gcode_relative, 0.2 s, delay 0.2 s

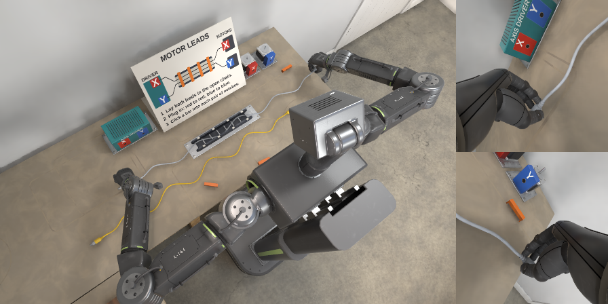R 403 -482 48, 2 -22 -97, 99 13 0, 8, tips 12 26 104, 20 45 106, 5 49 105, -9 36 47, -18 35 43. L 406 438 48, 4 33 -94, -99 14 1, 8, tips 13 -27 104, 20 -47 105, 5 -49 105, -9 -35 47, -18 -35 43. Base. Camera 11 350 1133, 25 -25 -94, -58 -81 6

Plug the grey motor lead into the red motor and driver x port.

T1 G91 G1 X4.5 Y25.3 Z1.3 A0.6 B-0.3 C8.0 S0.0
T2 G91 G1 X3.2 Y-8.5 Z0.9 A-0.1 B0.1 C-8.0 S0.0
T2 M100 (thumb) -0.1 -2.5 -0.7
